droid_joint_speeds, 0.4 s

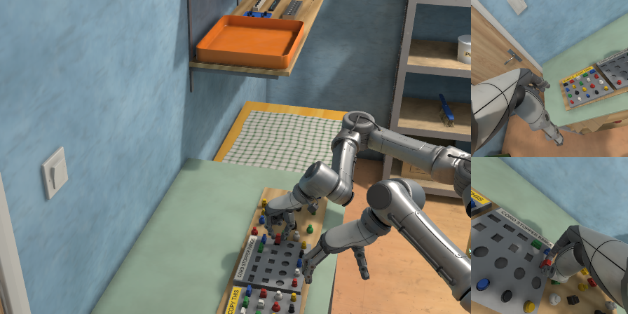R joints 79 59 -73 122 54 -87 94, 652 -171 56, 0 1 -100, 97 -22 -1, 4, tips 16 35 134, 17 62 135, 7 49 68, -11 47 60. L joints 105 82 -67 106 -88 85 -131, 549 246 278, 0 0 -100, -100 0 0, 104, tips 9 10 133, 25 -112 135, 6 -113 135, -11 -113 131. Torso joints 502. Base. Camera 751 1284 1164, 2 -86 -50, -100 -2 1

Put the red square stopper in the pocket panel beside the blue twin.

[-0.01, -0.01, -0.02, -0.01, -0.03, 0.00, -0.01, 1.00, 0.000, 0.000, 0.000, 0.000, 0.000, 0.000, 0.000, 0.000, 0.000, 0.000, 0.000, 0.000, 0.00, 0.00, 0.00, 0.00, 0.00, 0.00, 0.00, 0.00, 0.000, 0.000, 0.000, 0.000, 0.000, 0.000, 0.000, 0.000, 0.000, 0.000, 0.000, 0.000, 0.000, 0.000, 0.000, 0.000]
